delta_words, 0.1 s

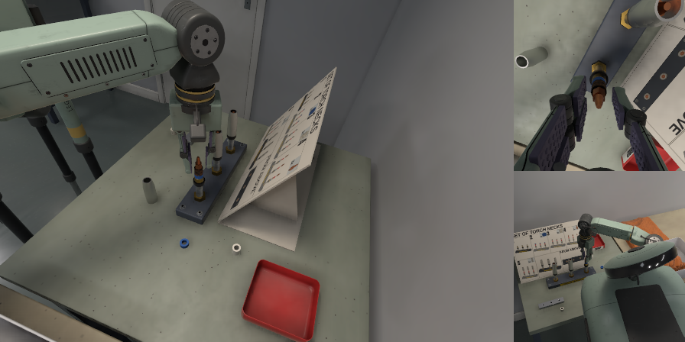R -72 374 382, 0 100 0, 98 0 20, 28. Base. Camera 526, 10 71 70, 99 -14 0

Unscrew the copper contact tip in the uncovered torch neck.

R down 2 B500500500
